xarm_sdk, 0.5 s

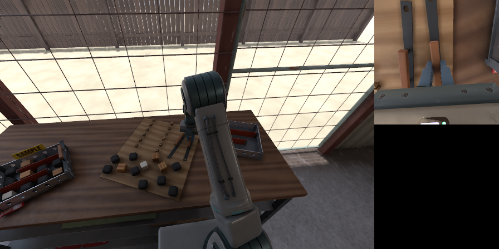R 588 41 906, 0 0 -100, -39 -92 0, 14. Base. Camera 6 139 1565, 73 -10 -68, -13 -99 0
arm.set_servo_cartesian([587.7, 41.5, 905.6, -180.0, 0.0, -23.1])
arm.set_gripper_position(109)
base.move(0.0, 0.0, 0.0)

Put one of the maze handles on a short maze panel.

arm.set_servo_cartesian([593.9, 22.2, 957.8, -180.0, 0.0, -22.7])
arm.set_gripper_position(63)
base.move(0.1, 0.0, 0.0)
